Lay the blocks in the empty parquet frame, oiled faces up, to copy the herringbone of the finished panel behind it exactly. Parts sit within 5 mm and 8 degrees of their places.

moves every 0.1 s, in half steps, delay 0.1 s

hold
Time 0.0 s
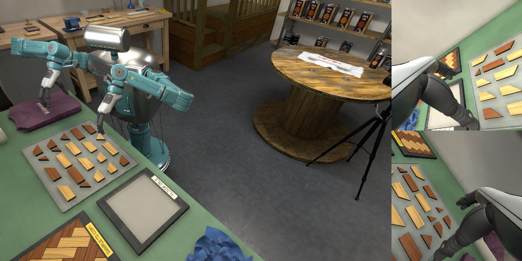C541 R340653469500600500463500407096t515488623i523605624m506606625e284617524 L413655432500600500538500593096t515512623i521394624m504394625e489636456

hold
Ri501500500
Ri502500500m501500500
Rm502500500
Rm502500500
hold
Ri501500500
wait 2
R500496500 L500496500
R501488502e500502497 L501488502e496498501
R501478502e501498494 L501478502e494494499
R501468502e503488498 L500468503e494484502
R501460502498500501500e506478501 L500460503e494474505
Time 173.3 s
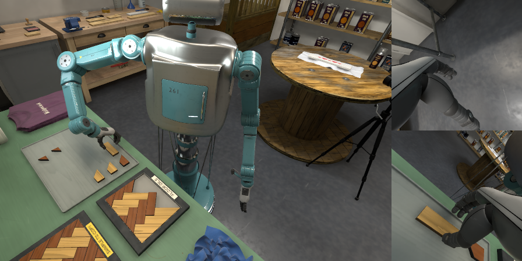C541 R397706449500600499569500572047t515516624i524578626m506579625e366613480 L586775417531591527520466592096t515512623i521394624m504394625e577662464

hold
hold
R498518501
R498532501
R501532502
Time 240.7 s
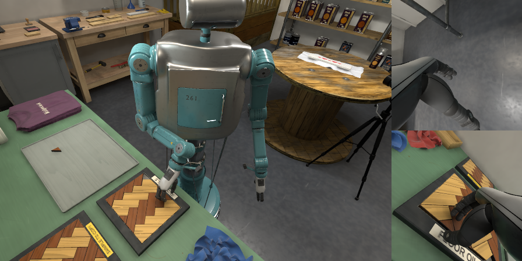C541 R480707378498600498434498425033t515521624i524569626m506569625e449666454 L609775434522591535495466594096t515512623i521394624m504394625e588662477

hold
Rt500502500
hold
R491494504500504500500t499499500i500501500m500501500
R474484512500512500500
R445478523499524498500
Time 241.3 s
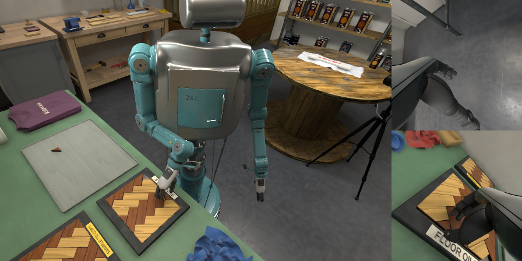C541 R479706379499600500433499426030t516524625i524569626m506569625e449666453 L609775434522591535495466594096t515512623i521394624m504394625e588662477

R416480534499538498500m500501500e473498535
R394488545502548499500e468496541
R383494551503552500500e470494547
R377498553501556502500e474492549
R377500553500558503500e476490545
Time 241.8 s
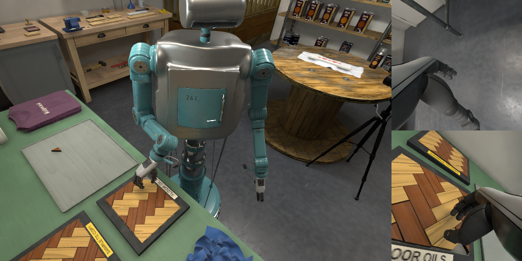C541 R457701388501600500412501453032t515523625i524570626m506571625e443665463 L609775434522591535495466594096t515512623i521394624m504394625e588662477

R376502554501558502500e478490541
R376502554501556502500e482490536
R376502554501556502500e484492529
R376500554501556502500e485492521
R376500554501558502500e487494512
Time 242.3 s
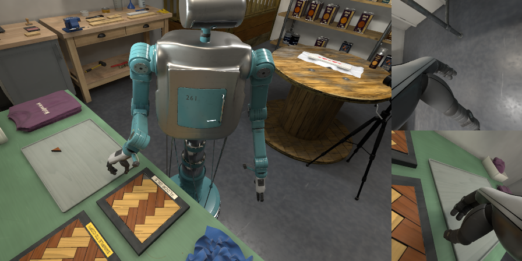C541 R421702404501600500400501508032t515523625i524570626m506571625e437662474 L609775434522591535495466594096t515512623i521394624m504394625e588662477

R376500554501558502500e485496503
R377500553501556502500e481500494
R377500553501556502500e475500483
R376500554501556502500e469498475
R375500552501556502500e462496468
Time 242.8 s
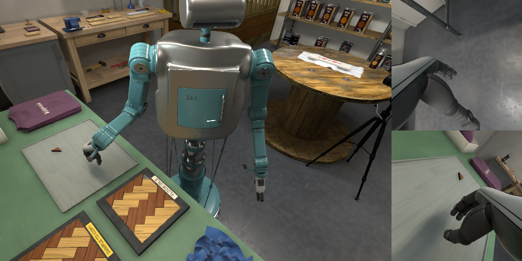C541 R388702418501600500418501557032t515523625i524570626m506571625e432661473 L609775434522591535495466594096t515512623i521394624m504394625e588662477

R376500551500556503500e454494462
R377500553500556503500e445490456
R376500554501556502500e436482450
R375500552500556500500e425470446
R379504549501554502500e420460442
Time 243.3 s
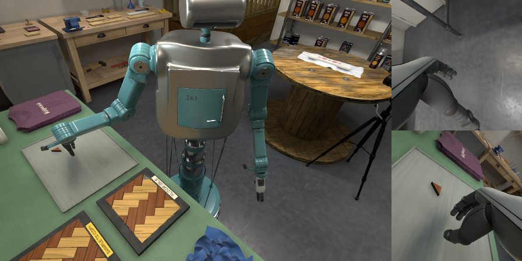C541 R355702433501600500457500590032t515523625i524570626m506571625e419659463 L609775434522591535495466594096t515512623i521394624m504394625e588662477

R390514546501550502500e417450442
R410522539501542502500
R431528528501530502500
R459526518501518502500
R482514509
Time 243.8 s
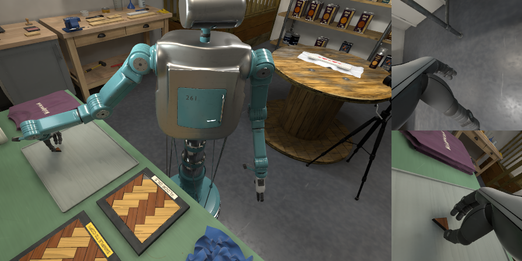C541 R331707443501600500494500600032t515523625i524570626m506571625e399646448 L609775434522591535495466594096t515512623i521394624m504394625e588662477

hold
hold
R500502500
hold
hold
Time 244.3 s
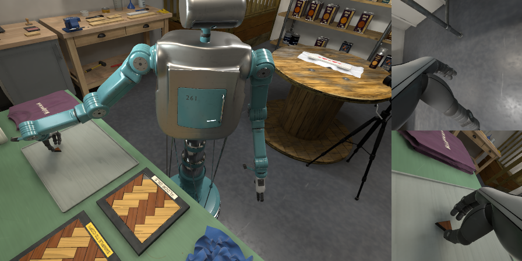C541 R330708443501600500496500600032t515523625i524570626m506571625e396643446 L609775434522591535495466594096t515512623i521394624m504394625e588662477

R500514500
R500528500
R500528500500502503500
R500520500
R500512500500500500500
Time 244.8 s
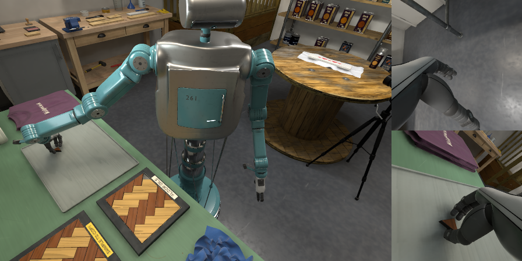C541 R330713443499600500496500600032t515523625i524570626m506571625e396642444 L609775434522591535495466594096t515512623i521394624m504394625e588662477

hold
hold
hold
Rt500504500i500497500m500497500
Rt500506500i500494500m500495500
Rt500506500m500495500
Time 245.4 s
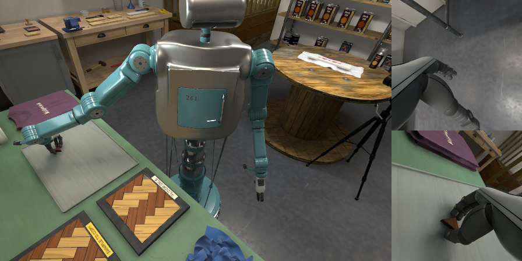C541 R330714443500600500496500600029t515525625i524569626m506569625e395641443 L609775434522591535495466594096t515512623i521394624m504394625e588662477

Rt500505500i500494500m500495500
Rt500505500i500494500m500495500
Rt500505500i500494500m500495500
Rt500500499m500495500
Rt500504499i499498499m500499499
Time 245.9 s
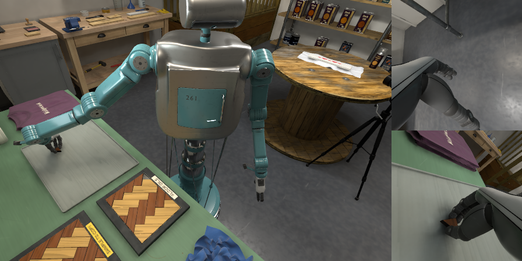C541 R330714443500600500496500600016t515531625i524561626m506563626e395641443 L609775434522591535495466594096t515512623i521394624m504394625e588662477

R500498500t501507498i499498499m500499499
R500484500
R500468500t501507498i500497499m500497499
R500462500i500496499
R500464500
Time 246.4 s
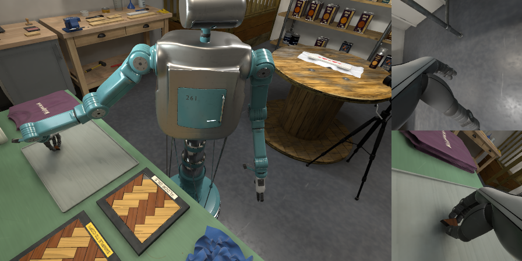C541 R330710443500600500496500600015t515532624i524561626m506562626e396643445 L609775434522591535495466594096t515512623i521394624m504394625e588662477

R500464500
R500464500
R500478500
R501492502
hold
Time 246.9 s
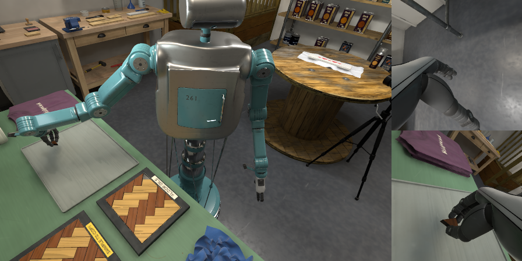C541 R330701443500600500496500600014t515532624i524560626m506562625e397644448 L609775434522591535495466594096t515512623i521394624m504394625e588662477

hold
hold
B505505500
B514514500
R502498496 B525524499
B533532499
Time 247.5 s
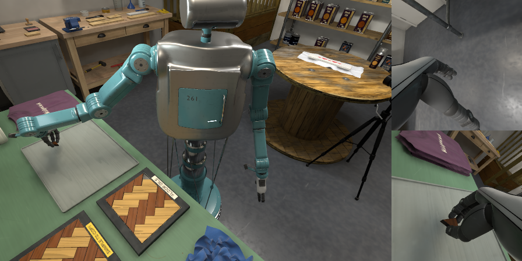C541 R332702442500600500496500600014t515532624i524560626m506562625e400644446 L611774432523591534495466594096t515512623i521394624m504394625e590662475

B539538499
B542540499
B542540499
B540538499
B535534499
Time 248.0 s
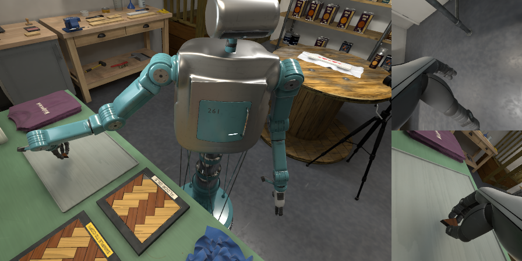C541 R354701421500600500497500600014t515532624i524560626m506562625e421644426 L633775411523591535495466594096t515512623i521394624m504394625e611662454

B527527499
B518518500
B508508500
hold
hold
